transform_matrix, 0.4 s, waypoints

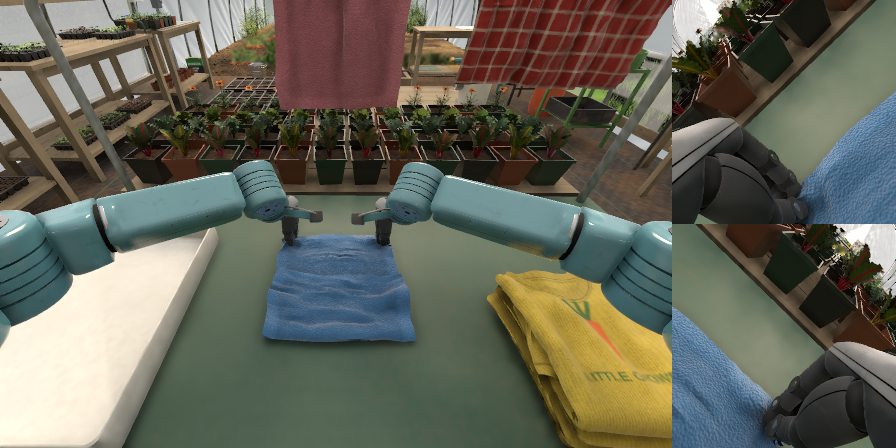R 665 -103 18, 0 0 -100, 100 0 0, 0, tips 15 44 124, 22 49 125, 6 47 125. L 673 100 18, 1 0 -100, -100 0 -1, 0, tips 16 -37 124, 22 -51 125, 6 -50 125. Base. Head 0 40. Camera 206 0 448, 77 0 -64, 0 -100 0
right matrix: 0.001 1.000 0.004 0.665 1.000 -0.001 0.002 -0.103 0.002 0.004 -1.000 0.018; gripper: 0.000; thumb: 0.015 0.044 0.124; index: 0.022 0.049 0.125; middle: 0.006 0.047 0.125
left matrix: 0.001 -1.000 0.006 0.673 -1.000 -0.001 -0.001 0.100 0.001 -0.006 -1.000 0.018; gripper: 0.000; thumb: 0.016 -0.037 0.124; index: 0.022 -0.051 0.125; middle: 0.006 -0.050 0.125
base: 0.000 0.000 0.000
head: 0.000 0.699

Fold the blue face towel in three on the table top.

right matrix: 0.002 1.000 -0.014 0.664 1.000 -0.002 0.002 -0.104 0.002 -0.014 -1.000 0.027; thumb: 0.019 0.074 0.108; index: 0.018 0.029 0.115; middle: 0.005 0.038 0.120
left matrix: 0.002 -1.000 -0.005 0.672 -1.000 -0.002 0.001 0.101 -0.001 0.005 -1.000 0.014; thumb: 0.019 -0.069 0.109; index: 0.019 -0.030 0.115; middle: 0.005 -0.040 0.119
